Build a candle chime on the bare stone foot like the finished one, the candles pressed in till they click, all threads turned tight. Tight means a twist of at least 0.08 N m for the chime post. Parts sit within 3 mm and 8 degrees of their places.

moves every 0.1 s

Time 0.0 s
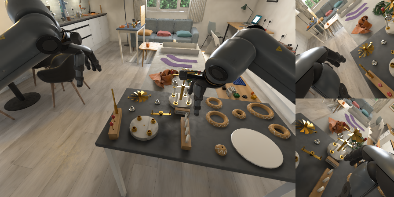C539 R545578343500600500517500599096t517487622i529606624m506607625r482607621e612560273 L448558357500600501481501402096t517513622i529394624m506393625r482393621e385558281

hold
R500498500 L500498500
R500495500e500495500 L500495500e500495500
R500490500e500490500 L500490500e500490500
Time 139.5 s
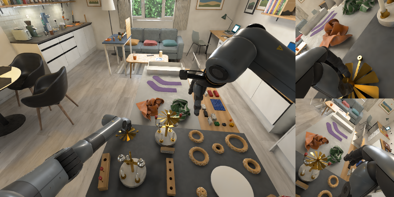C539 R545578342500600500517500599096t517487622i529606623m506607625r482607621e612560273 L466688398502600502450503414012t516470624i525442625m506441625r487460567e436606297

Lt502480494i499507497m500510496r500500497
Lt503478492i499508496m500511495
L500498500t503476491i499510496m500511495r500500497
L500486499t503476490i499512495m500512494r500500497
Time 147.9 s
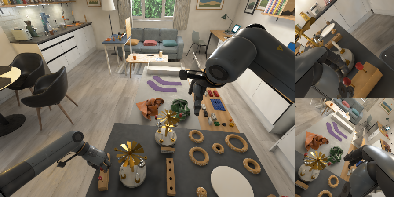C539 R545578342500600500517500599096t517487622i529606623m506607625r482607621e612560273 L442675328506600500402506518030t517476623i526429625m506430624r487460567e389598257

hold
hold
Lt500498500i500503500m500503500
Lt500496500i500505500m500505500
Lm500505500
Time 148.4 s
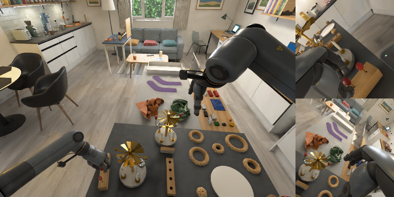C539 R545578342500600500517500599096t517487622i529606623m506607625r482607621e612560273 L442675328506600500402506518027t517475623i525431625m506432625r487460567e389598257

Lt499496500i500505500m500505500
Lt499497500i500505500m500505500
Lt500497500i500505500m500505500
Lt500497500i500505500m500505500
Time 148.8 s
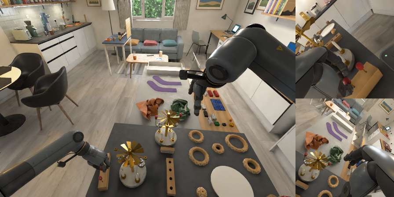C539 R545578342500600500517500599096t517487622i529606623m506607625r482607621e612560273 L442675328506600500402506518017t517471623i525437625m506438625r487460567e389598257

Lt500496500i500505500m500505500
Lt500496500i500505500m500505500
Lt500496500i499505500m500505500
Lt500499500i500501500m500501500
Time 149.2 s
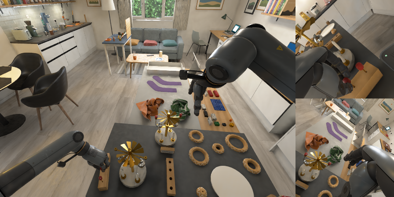C539 R545578342500600500517500599096t517487622i529606623m506607625r482607621e612560273 L442675328506600500402506518009t517468624i524442625m506443625r487460567e389598257

Lt501494498i500503498m500502498r500500499
Lt501487496i500505498m500505497r500500497
Lt502484495i499507497m500507496
L500498500r500500497
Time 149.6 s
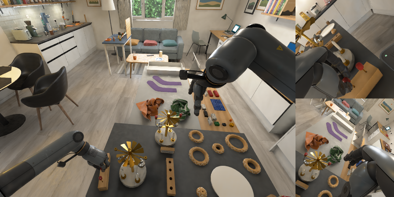C539 R545578342500600500517500599096t517487622i529606623m506607625r482607621e612560273 L442675328506600500402506518007t517466623i524443625m506443624r487460564e389598257

L500487500i499508497m500508496r500500497
L500476500m500508497r500500497
L500470500r500500497
L501467500m500507497r500500497
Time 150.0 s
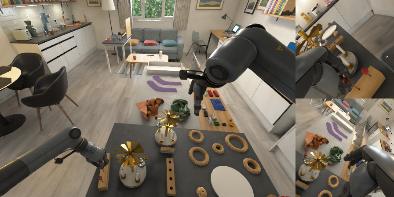C539 R545578342500600500517500599096t517487622i529606623m506607625r482607621e612560273 L442666328506600501402506518006t517466623i524443624m506444624r487460561e386595257

L504460501500502500500
L508453503500504500500r500499497
L514447506500507500500
L519445508499510500500e499485522
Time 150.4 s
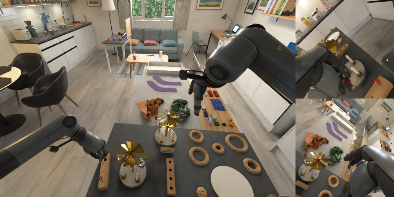C539 R545578343500600500517500599096t517487622i529606623m506607625r482607621e612560273 L446646329506600501403505524006t517466623i524443624m506444624r487459558e383588259

L523444509499512500500e503486529
L525446510499512500500r500499499
L526451511500513500500
L526460510500513500500
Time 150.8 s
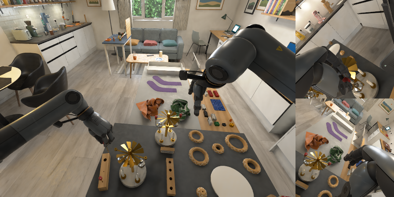C539 R545578342500600500517500599096t517487622i529606623m506607625r482607621e612560273 L456623333505600500409505541006t517466623i524443624m506444624r487458556e386584273

L520480508500510500500
L514497506500506500500
L507503502499503499500
hold
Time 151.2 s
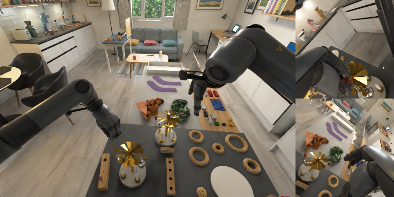C539 R545578342500600500517500599096t517487622i529606623m506607625r482607621e612560273 L463618335505600498414505551006t517466623i524443624m506444624r486458556e391585281

hold
L499500500501500500500
L500500500
L500501501
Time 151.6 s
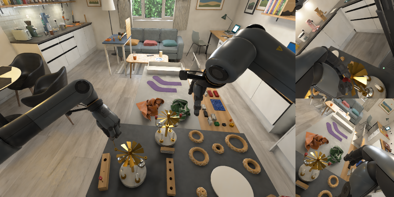C539 R545578342500600500517500599096t517487622i529606623m506607625r482607621e612560273 L463619335505600499414505551006t517466623i524443624m506444624r486458556e391585281

L498507502499500501500
L497512504498500502500
L499512503499500502500
L501508501
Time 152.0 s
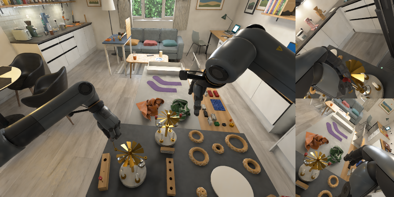C539 R545578342500600500517500599096t517487622i529606623m506607625r482607621e612560273 L462622337503600497414504551006t517466623i524443624m506444624r486458556e392586281

hold
L501501499t501485495
hold
hold
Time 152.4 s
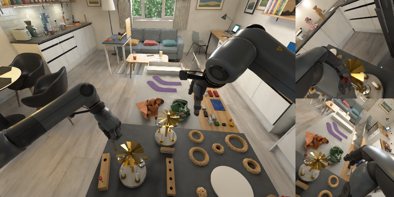C539 R545578342500600500517500599096t517487622i529606623m506607625r482607621e612560273 L462624337503600497414504551006t517466623i524443624m506444624r486458556e392586282

hold
L501500499
hold
hold
L500499500
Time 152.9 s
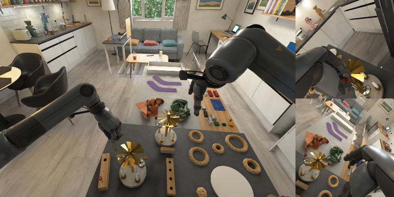C539 R545578342500600500517500599096t517487622i529606623m506607625r482607621e612560273 L462623336503600497414504551006t517466623i524443624m506444624r486458556e392586281

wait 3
L500500500
L500501500
L501503500
L502504500
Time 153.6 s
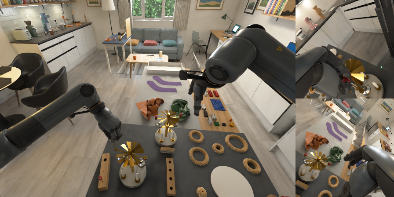C539 R545578342500600500517500599096t517487622i529606623m506607625r482607621e612560273 L463624337503600497414504551006t517466623i524443624m506444624r486458556e393586281

L501506500
L500508500
L500506500
hold
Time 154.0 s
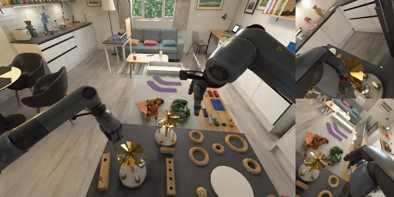C539 R545578342500600500517500599096t517487622i529606623m506607625r482607621e612560273 L463627337503600497414504551006t517466623i524443624m506444624r486458556e393587281

hold
hold
L499513498
L499526497
L499531497
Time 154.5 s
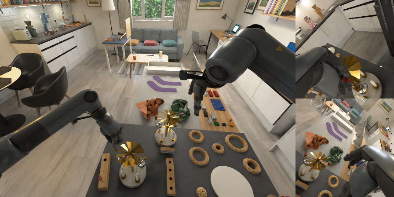C539 R545578342500600500517500599096t517487622i529606623m506607625r482607621e612560273 L463632336503600497414504551006t517466623i524443624m506444624r486458556e393589280

L499528498
L500522499
L500514499
L500506499
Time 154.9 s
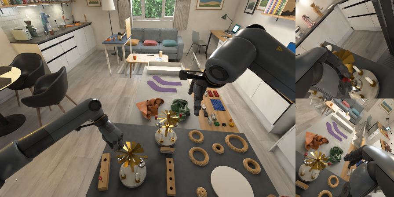C539 R545578342500600500517500599096t517487622i529606623m506607625r482607621e612560273 L463642336503600497414504551006t517466623i524443624m506443624r486458556e395593279

hold
hold
hold
Lt501489497i500505499m500506498
L500499500t500496499i500502499m500502499
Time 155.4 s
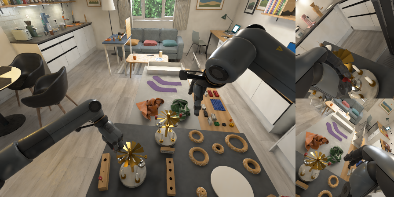C539 R545578342500600500517500599096t517487622i529606623m506607625r482607621e612560273 L463642336503600497414504551007t517466623i524443625m506443625r486458556e395593278

L500498500t500501500i500499500m500499500
Lt500501500m500499500
L500499500t500502500i500498500m500498500
L500497500t500502500i500498500m500498500
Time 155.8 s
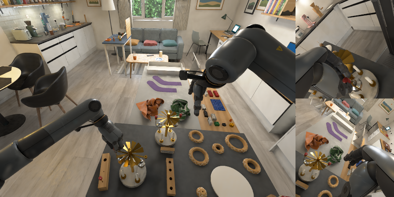C539 R545578342500600500517500599096t517487622i529606623m506607625r482607621e612560273 L463642336503600497414504551011t516469623i525441625m506441625r486458556e394592279

L500488500t500506500i501493500m500492500r500501502
L499479499t500510500i501489500m500488500r500501505
L496479495500502500500t500507500r500500506
L491486489500505500500r500501505
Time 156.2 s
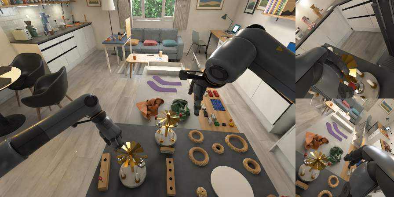C539 R545578342500600500517500599096t517487622i529606623m506607625r482607621e612560273 L461634334503600498415504553030t516477623i526431625m506430625r487458561e393590279

L483502482500509499500r500501505
L477519476500513499500r500501504
L474534473500514499500
L474543473500514499500r500500502e492501482
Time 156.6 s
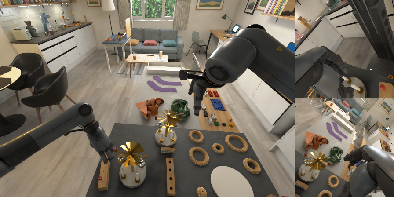C539 R545578342500600500517500599096t517487622i529606623m506607625r482607621e612560273 L451644324504600498427505568031t516477623i526430625m506429625r487459566e388589272

L477547476500512500500
L482546480500510500500
L489539486500507500500
L494528493500504500500
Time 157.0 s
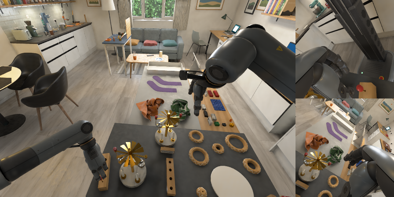C539 R545578342500600500517500599096t517487622i529606623m506607625r482607621e612560273 L445662317504600497436505577031t516477623i526430625m506429625r487460567e388592266

L498515497
hold
hold
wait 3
L500499501
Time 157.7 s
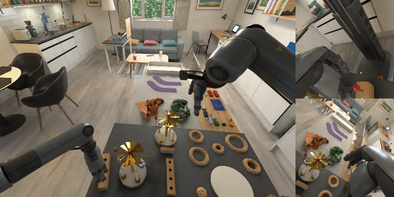C539 R545578342500600500517500599096t517487622i529606623m506607625r482607621e612560273 L444665316504600497437505577031t516477623i526430625m506429625r487460567e388593266

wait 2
L500500500
hold
L500502500
L499511500
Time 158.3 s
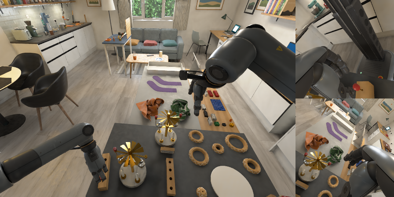C539 R545578342500600500517500599096t517487622i529606623m506607625r482607621e612560273 L444665317504600497437505577031t516477623i526430625m506429625r487460567e389593266

L498520501
L498523501
L499521500
L500513499
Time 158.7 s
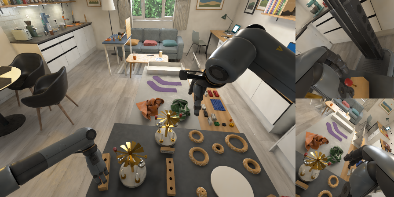C539 R545578342500600500517500599096t517487622i529606623m506607625r482607621e612560273 L444674317504600497437505577031t516477623i526430625m506429625r487460567e391597267

hold
hold
hold
Lt501497500i500502500m500504500
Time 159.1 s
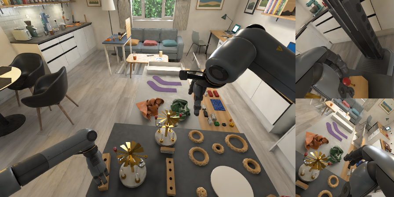C539 R545578342500600500517500599096t517487622i529606623m506607625r482607621e612560273 L444675317504600497437505577031t516477623i526430625m506429625r487460567e392598267

Lt501495500i500504500m500506500
Li500504500
Lt500496500i500505500m500506499
Lt500497500i500505500m500506499
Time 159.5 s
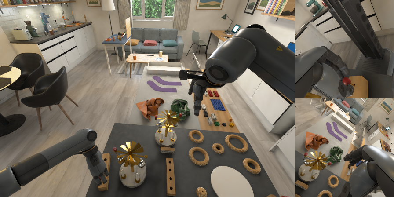C539 R545578342500600500517500599096t517487622i529606623m506607625r482607621e612560273 L444675317504600497437505577020t517472623i525435625m506436625r487460567e392597267

Lt500497500i500505500m500506500
Lt500496500i500505500m500505500
Lt500496500i500505500m500504500
Lt500496500i500505500m500505500
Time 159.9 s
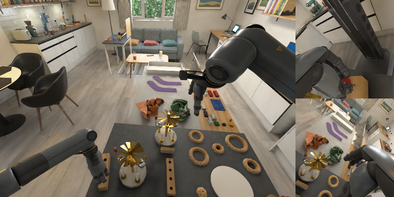C539 R545578342500600500517500599096t517487622i529606623m506607625r482607621e612560273 L444675317504600497437505577010t517468624i525440625m506442625r487460567e392597267

Lt500496500i500505500m500505500
Lt500499500i500501500m500500499
Lt500493498i500503499m500502498r500500499
Lt501487495i500505497m500504497r500500497
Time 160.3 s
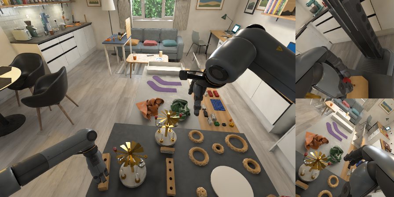C539 R545578342500600500517500599096t517487622i529606623m506607625r482607621e612560273 L443675317504600497437505577008t517467624i525442625m506443624r487460566e392597267

Lt502484494i499508497m500506497
L500498500t502486495m500507497r500500497
L500487500t501486496i499509497r500500497
L500475500m500507497r500500497
